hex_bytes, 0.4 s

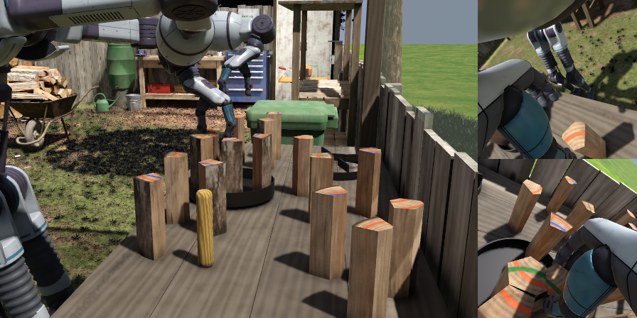R -71 298 1402, -1 100 0, 88 1 -47, 48, tips 21 23 153, 30 92 155, 6 91 155. L -11 227 1789, 1 100 0, 77 0 63, 91, tips 22 -2 153, 30 -113 154, 6 -114 154. Base. Camera 1344, 0 26 97, 100 1 0

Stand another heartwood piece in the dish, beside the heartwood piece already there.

8018008088008008005C77A157F8718039F084A80294482B8008008008008008003BE800800800800800800800800800800800800
